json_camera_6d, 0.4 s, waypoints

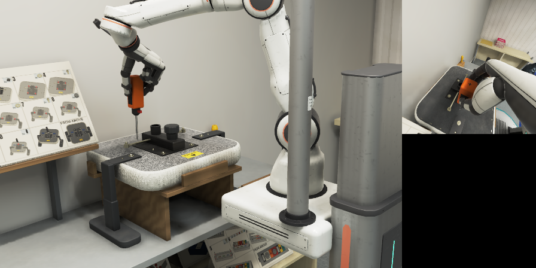R -214 -147 1560, -23 82 52, 70 -23 67, 35, tips 26 37 177, 32 94 178, 8 92 177, -14 61 79, -31 59 72. Base. Camera 748, -3 -96 -27
{"arm": {"position": [-0.214, -0.147, 1.560], "rotation": [-0.673, -0.521, 0.524, 0.702, -0.230, 0.674], "gripper": 0.035, "thumb": [0.026, 0.037, 0.177], "index": [0.032, 0.094, 0.178], "middle": [0.008, 0.092, 0.177], "ring": [-0.014, 0.061, 0.079], "little": [-0.031, 0.059, 0.072]}, "base": [0.000, 0.000, 0.000]}

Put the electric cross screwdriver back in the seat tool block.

{"arm": {"position": [-0.167, -0.202, 1.634], "rotation": [-0.665, -0.529, 0.527, 0.710, -0.226, 0.667], "gripper": 0.020, "thumb": [0.027, 0.078, 0.163], "index": [0.031, 0.073, 0.171], "middle": [0.008, 0.077, 0.171], "ring": [-0.015, 0.060, 0.079], "little": [-0.031, 0.059, 0.072]}, "base": [0.000, 0.000, 0.000]}
